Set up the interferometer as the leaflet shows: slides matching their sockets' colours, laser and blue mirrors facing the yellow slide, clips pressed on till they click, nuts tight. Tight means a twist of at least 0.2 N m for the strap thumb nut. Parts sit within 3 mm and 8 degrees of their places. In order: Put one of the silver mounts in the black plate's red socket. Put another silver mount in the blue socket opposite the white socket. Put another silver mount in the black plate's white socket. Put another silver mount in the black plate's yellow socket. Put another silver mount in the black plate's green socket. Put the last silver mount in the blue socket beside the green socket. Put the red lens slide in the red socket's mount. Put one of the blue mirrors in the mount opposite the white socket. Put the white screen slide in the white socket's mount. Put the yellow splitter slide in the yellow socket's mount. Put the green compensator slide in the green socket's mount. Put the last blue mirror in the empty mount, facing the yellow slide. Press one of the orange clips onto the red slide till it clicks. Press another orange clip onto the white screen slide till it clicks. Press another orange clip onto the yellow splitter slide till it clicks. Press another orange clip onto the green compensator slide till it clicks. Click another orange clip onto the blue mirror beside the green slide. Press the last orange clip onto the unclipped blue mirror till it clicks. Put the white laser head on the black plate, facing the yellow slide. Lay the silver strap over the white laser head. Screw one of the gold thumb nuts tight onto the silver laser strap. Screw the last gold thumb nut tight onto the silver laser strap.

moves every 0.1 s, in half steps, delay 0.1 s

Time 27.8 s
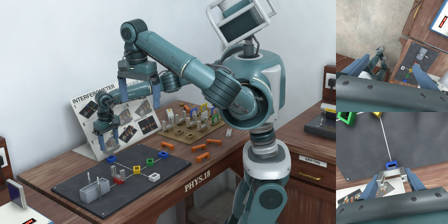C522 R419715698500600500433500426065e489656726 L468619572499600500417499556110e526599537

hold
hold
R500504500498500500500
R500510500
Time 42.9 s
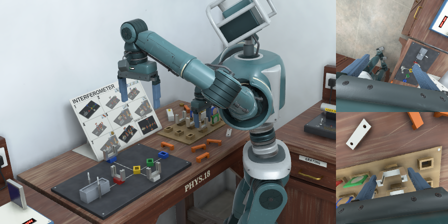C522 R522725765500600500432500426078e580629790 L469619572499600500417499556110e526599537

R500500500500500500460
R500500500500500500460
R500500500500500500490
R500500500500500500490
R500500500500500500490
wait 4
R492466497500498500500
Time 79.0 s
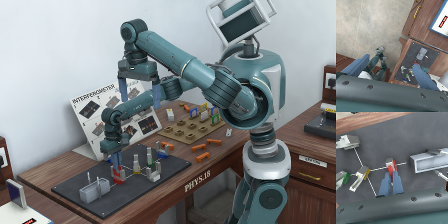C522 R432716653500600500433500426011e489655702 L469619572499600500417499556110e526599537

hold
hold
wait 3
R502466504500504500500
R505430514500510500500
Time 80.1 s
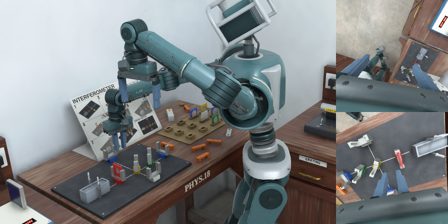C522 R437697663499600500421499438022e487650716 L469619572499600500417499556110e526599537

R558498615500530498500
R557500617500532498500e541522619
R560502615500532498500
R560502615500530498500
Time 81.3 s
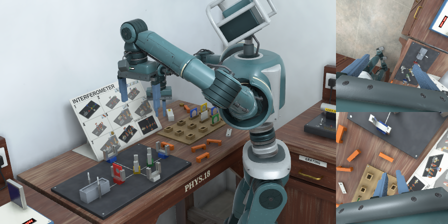C522 R476697736499600500400499504022e530651783 L469619572499600500417499556110e526599537

R556512614500530498500
R556514612500530500500
R556518612500530500500
R556520612500530498500
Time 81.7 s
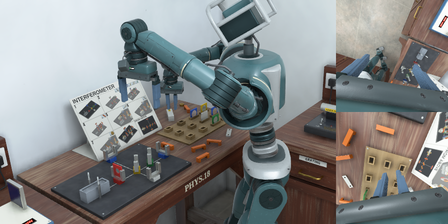C522 R489700761499600499404499526022e555643791 L469619572499600500417499556110e526599537

R556524612500530498500
R556526612502532500500
R556528611502532500500
R554532606500530500500
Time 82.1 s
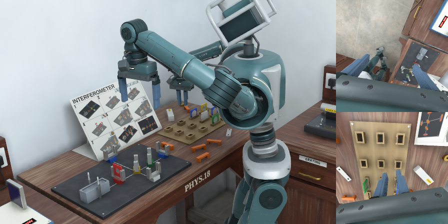C522 R502705785500600500412500548022e573633792 L469619572499600500417499556110e526599537

R547538596500526500500e529486494
R538542579500522500500
R526544554500518500500
R518540533502514500500
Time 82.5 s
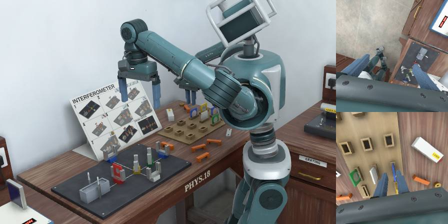C522 R511714804499600499423500564022e579629790 L469619572499600500417499556110e526599537

R507524513502508500500
R502508504
hold
hold
R500524496
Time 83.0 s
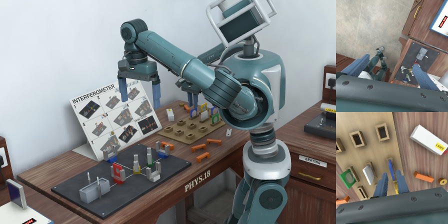C522 R513718807499600500426500568022e578630790 L469619572499600500417499556110e526599537

R500544496500498500500
R500534498
hold
hold
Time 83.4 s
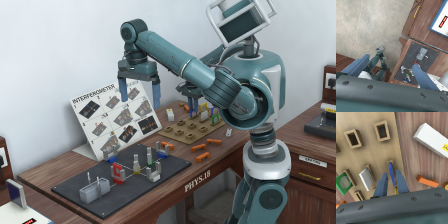C522 R513725807499600500426500567022e576632791 L468619572499600500417499556110e526599537

hold
R500500500500500500478
hold
hold
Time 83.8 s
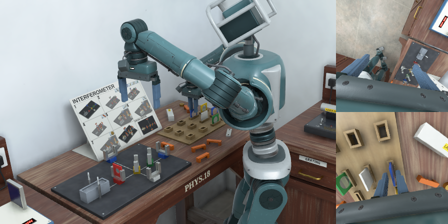C522 R513725807499600500426500567015e576631791 L469619572499600500417499556110e526599537

hold
hold
hold
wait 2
R496464496
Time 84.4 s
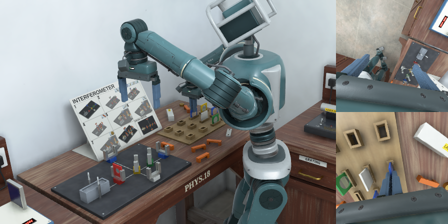C522 R513725807499600500426500567004e576631791 L469619572499600500417499556110e526599537

R491426491
R480400478
R469394464
R450414442
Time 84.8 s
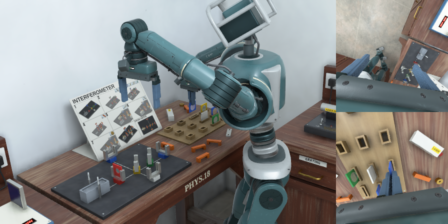C522 R511711804499600500426499567004e580628790 L469619572499600500417499556110e526599537

R434444423
R425474410
R419492406
R417500403
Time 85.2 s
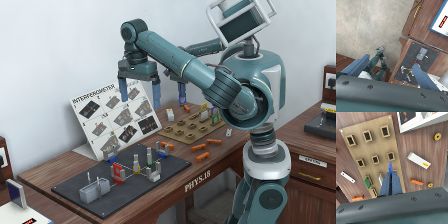C522 R498698789500600500426500567004e573633792 L469619572499600500417499556110e526599537

R419502402e402550495
R419500402e395544484
R419498404e395540476
R419502404498502500500
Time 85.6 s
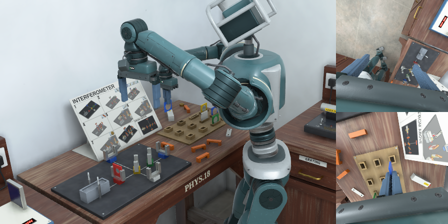C522 R480697768500600500426500567004e551645791 L469619572499600500417499556110e526599537

R419502404
R419500402
R419500402
R419500402
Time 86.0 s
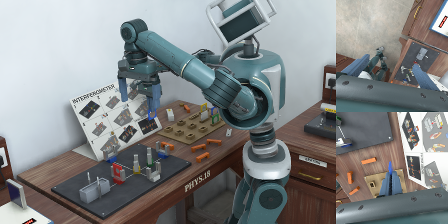C522 R461697747501600499426501568004e528652782 L469619572499600500417499556110e526599537

R419500404
R419500404
R419500404
R419500404
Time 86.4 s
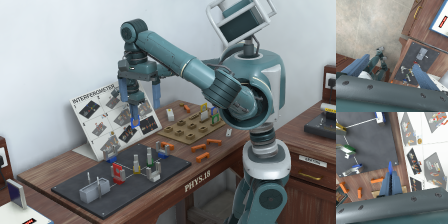C522 R443697727501600499426501568004e507654765 L469619572499600500417499556110e526599537

R421502406
R428512414
R437522427
R454528448
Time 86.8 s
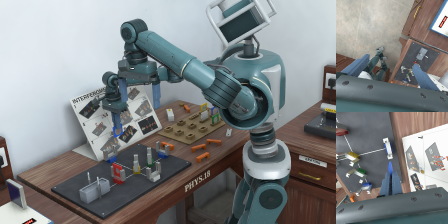C522 R426698707501600499426501568004e492652742 L468619572499600500417499556110e526599537

R468528466
R483524485
R494516496500500502500
R498510502
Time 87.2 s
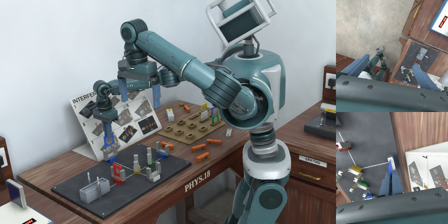C522 R419704698501600499426501568004e488651728 L469619572499600500417499556110e526599537

R500504502
hold
hold
hold
R500504500
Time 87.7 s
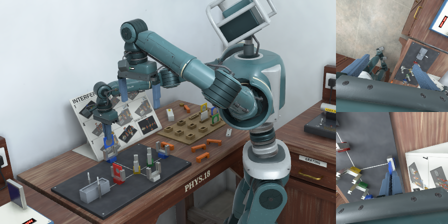C522 R419705698500600499426500568004e488652728 L469619572499600500417499556110e526599537

R502508500
R502510500
R500510500
R500510500
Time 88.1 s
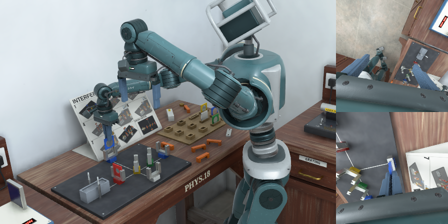C522 R419707698500600499426500568004e488652728 L469619572499600500417499556110e526599537

R500510500
R498512500
R498512500
R500512500
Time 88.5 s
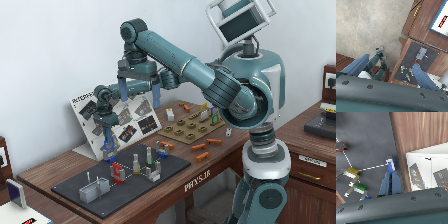C522 R419709698500600499426500568004e488653728 L469619572499600500417499556110e526599537

R500510500
R500512500
R500512500
R500512500
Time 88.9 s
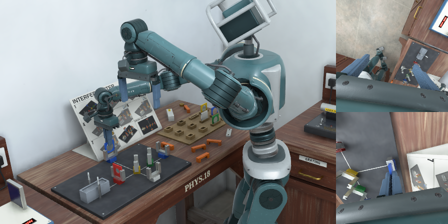C522 R419712698500600499426500568004e489654727 L469619572499600500417499556110e526599537

R500510502
R500510502
R500510500
R500512500502500500500
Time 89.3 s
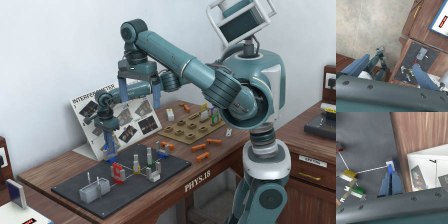C522 R419714698500600499426500568004e489655727 L469619572499600500417499556110e526599537

R500510500
R500506500
hold
hold
R500504500500500500518
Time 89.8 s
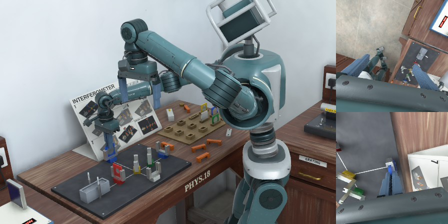C522 R419715698500600500426500568004e489656726 L469619572499600500417499556110e526599537

hold
hold
hold
hold
